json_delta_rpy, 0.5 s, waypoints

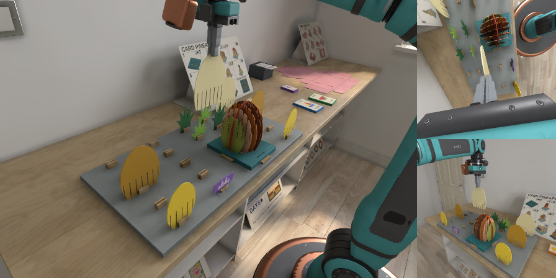R 505 248 350, 0 0 -100, -95 -32 0, 1. Camera -91 628 520, 71 -46 -53, -51 -86 6

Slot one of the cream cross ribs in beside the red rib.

{"arm": {"position": {"x": -37.9, "y": -114.2, "z": 29.2}, "rotation": {"roll": -0.3, "pitch": 0.1, "yaw": -0.1}, "grip": 0.00}}
